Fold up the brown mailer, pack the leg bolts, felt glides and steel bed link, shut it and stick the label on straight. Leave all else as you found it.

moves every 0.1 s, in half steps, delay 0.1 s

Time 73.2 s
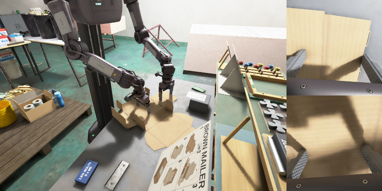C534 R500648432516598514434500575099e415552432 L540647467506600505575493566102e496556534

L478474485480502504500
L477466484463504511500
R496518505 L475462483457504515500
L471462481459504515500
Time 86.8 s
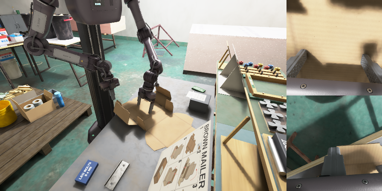C534 R451637444514598484575500566000e360550446 L500648433483597485566500425100e502552515

hold
hold
R504506497 L496522509
R507512495 L493522510
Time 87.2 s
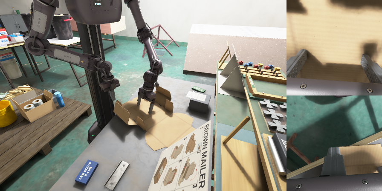C534 R451638443514598484575500566000e361550446 L500648433483597485566500425100e502552515

R508514493
R508512493
R509506491
R510500489
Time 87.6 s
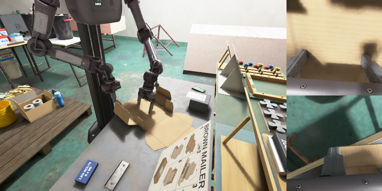C534 R453640442514598484575500566000e363552447 L500648433483597485566500425100e502552516

R511494487
R511488487502500501500
R512484486504500502500
R514482485503500504500
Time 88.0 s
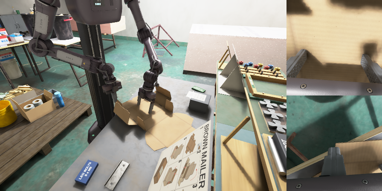C534 R455638439513598486575500566000e364552449 L500648433483597485566500425100e502552515

R519480480503500504500
R521480475505500503500
R525480472505502503500
R527480469505502504500
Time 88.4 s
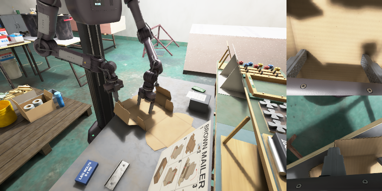C534 R458634436509599490575500566000e368554454 L500648433483597485566500425100e502552515

R531482464503500504500
R531488464505500504500
R531494464505500504500
R530500466505500504500
